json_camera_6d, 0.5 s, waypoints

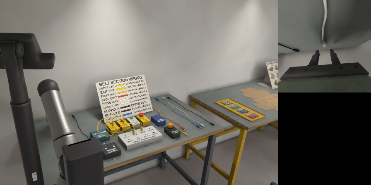R -591 190 1640, -36 30 89, -90 15 -41, 36. Base. Camera 882, 3 -92 -39
{"arm": {"position": [-0.591, 0.190, 1.640], "rotation": [0.252, 0.944, -0.214, -0.899, 0.147, -0.413], "gripper": 0.036}, "base": [0.000, 0.000, 0.000]}

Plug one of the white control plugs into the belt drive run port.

{"arm": {"position": [-0.591, 0.214, 1.650], "rotation": [0.250, 0.946, -0.205, -0.899, 0.149, -0.412], "gripper": 0.026}, "base": [0.000, -0.001, 0.000]}
